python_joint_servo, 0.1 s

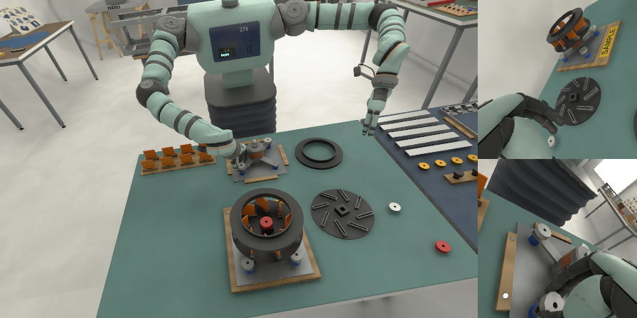R joints 74 32 -75 66 144 -97 -70, 470 -63 45, 0 -1 -100, -78 63 -1, 20, tips 13 22 104, 20 52 105, 6 57 105. L joints 55 83 -50 100 104 -57 15, 531 332 172, 0 0 -100, -86 51 0, 48, tips 12 -9 104, 20 -69 105, 5 -69 106. Torso joints 255. Base. Camera 1098 -89 644, -74 3 -67, 13 99 -10
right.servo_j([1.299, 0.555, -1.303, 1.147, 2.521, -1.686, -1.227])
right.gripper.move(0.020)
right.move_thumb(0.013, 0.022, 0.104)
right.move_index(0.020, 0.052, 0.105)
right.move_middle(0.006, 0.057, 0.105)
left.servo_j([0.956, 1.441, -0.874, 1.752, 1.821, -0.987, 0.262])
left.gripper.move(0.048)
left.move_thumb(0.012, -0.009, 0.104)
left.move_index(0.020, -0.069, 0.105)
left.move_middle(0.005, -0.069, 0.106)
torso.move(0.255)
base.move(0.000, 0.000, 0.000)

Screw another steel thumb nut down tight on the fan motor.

right.servo_j([1.237, 0.700, -1.300, 1.375, 2.325, -1.272, -0.952])
right.gripper.move(0.005)
right.move_thumb(0.014, 0.031, 0.102)
right.move_index(0.020, 0.049, 0.104)
right.move_middle(0.005, 0.051, 0.103)
left.servo_j([0.956, 1.437, -0.875, 1.748, 1.820, -0.987, 0.260])
left.move_middle(0.005, -0.070, 0.106)
base.move(0.000, 0.000, -0.001)
